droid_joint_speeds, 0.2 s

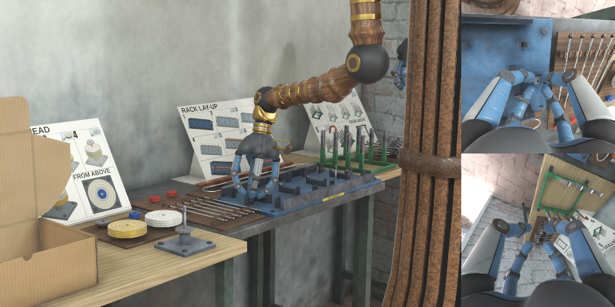R joints 9 -10 7 127 1 -98 -4, 501 -377 1128, 31 -10 -95, 93 -19 32, 44, tips 0 -32 179, 31 0 178, 0 31 178, -31 0 178. L joints 1 -14 6 92 -13 -81 -31, 382 358 850, -8 24 -97, -89 43 18, 26, tips 0 23 179, 23 0 178, 0 -23 178, -23 0 178. Torso joints 718. Base. Camera -1326 1398 1353, 85 -48 -19, -49 -87 0

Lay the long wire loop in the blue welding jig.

[0.00, 0.00, 0.00, 0.00, 0.00, 0.00, 0.00, 0.78, 0.000, 0.000, 0.000, 0.000, 0.000, 0.000, 0.000, 0.000, 0.000, 0.000, 0.000, 0.000, 0.00, 0.00, 0.00, 0.01, 0.00, -0.01, -0.01, 0.87, 0.000, -0.007, 0.000, -0.008, 0.001, 0.002, 0.001, 0.009, 0.000, 0.009, 0.000, 0.002, 0.000, 0.000, 0.000, 0.00]
